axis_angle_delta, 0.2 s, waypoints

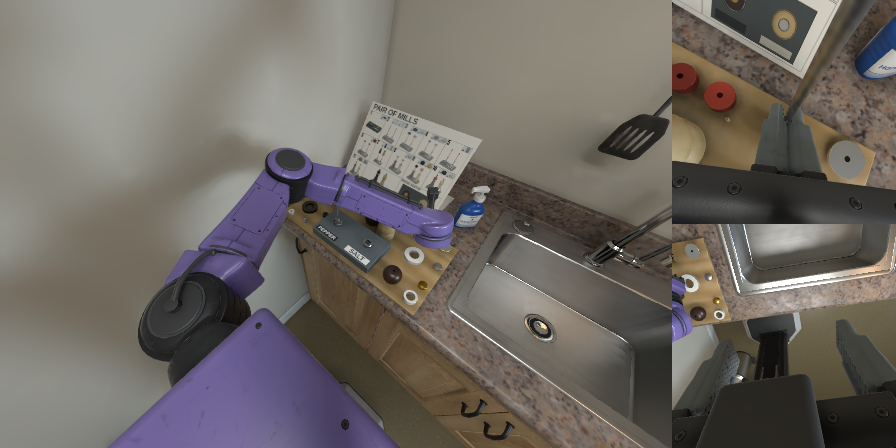R 554 -199 486, 0 0 -100, 0 -100 0, 94. L 637 146 74, 67 22 -70, 31 -95 0, 5. Base. Head 41 49. Camera 111 51 603, 50 43 -75, 66 -75 0

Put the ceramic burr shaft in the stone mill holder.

right position: -0.1 0.0 0.1
left position: -3.1 0.9 3.9; rotation: 0.08 0.24 -0.97 0.7; gripper: 0.0
base: 0.0 0.0 0.0
